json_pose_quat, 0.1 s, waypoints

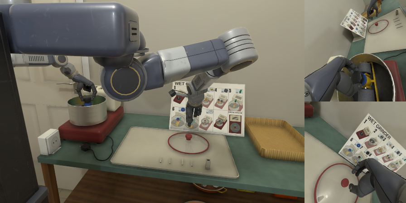R 553 -387 129, 0 0 -100, 100 1 0, 30, tips 15 24 124, 24 69 125, 6 69 125, -10 40 66, -22 39 60. L 574 161 206, 0 0 -100, -59 81 0, 32, tips 14 -21 124, 23 -69 125, 6 -68 125, -10 -43 56, -22 -42 51. Base. Camera -365 -366 542, 93 17 -32, 18 -98 1
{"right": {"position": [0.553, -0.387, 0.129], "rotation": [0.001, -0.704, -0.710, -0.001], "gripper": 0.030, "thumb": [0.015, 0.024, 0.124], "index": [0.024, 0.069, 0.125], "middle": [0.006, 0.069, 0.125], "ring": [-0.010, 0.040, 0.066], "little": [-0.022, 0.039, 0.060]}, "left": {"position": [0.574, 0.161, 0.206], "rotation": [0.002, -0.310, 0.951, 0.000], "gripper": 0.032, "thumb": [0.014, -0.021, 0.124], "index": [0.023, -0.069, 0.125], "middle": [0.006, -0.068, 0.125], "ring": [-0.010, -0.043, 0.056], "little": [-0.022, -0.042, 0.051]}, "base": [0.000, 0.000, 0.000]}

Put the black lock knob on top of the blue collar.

{"right": {"rotation": [0.002, -0.702, -0.712, -0.001], "index": [0.025, 0.070, 0.125], "ring": [-0.010, 0.041, 0.065], "little": [-0.021, 0.040, 0.059]}, "left": {"position": [0.574, 0.161, 0.205], "rotation": [0.002, -0.210, 0.978, 0.001], "gripper": 0.018, "thumb": [0.018, -0.066, 0.105], "index": [0.021, -0.045, 0.116], "middle": [0.005, -0.048, 0.116]}, "base": [0.000, 0.001, 0.001]}
